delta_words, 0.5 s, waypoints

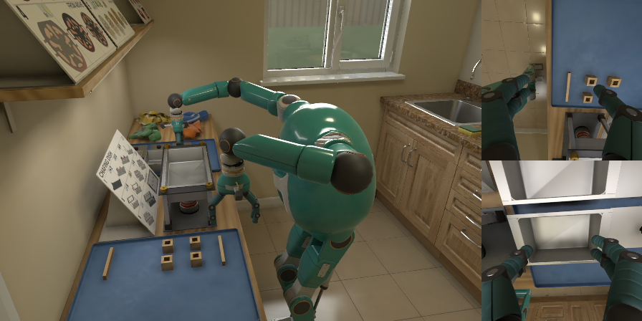R -309 674 1557, 0 100 -1, -14 1 99, 91, tips 0 -55 145, 12 53 147, -12 54 147. L -26 571 811, -1 100 -1, -99 -1 -16, 100, tips 0 59 145, 12 -58 147, -12 -58 147. Base. Camera 775, -1 43 90, 100 1 0

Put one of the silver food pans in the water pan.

R left 2 down 48 open 1t500500500i500500500m500500500 L away 1 open 1t500500500i500500500m500500500 B500500500
